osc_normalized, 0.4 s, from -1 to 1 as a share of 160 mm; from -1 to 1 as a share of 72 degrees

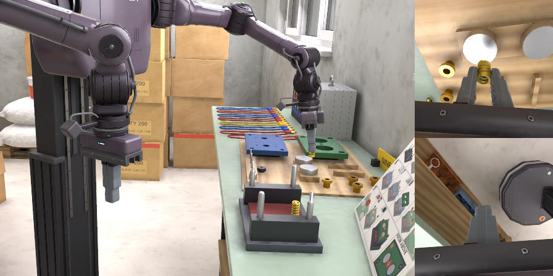R 370 -299 167, 0 0 -100, -100 0 0, 0. L 508 469 112, 17 4 -98, -27 96 -1, 18. Base. Camera 919 -878 491, -50 83 -26, 85 52 3

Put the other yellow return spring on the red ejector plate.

[0.000, -0.005, -0.002, 0.000, 0.000, 0.000, 0.99, 0.007, -0.648, 0.149, 0.001, -0.001, -0.149, 0.82, 0.000, 0.000, 0.000]
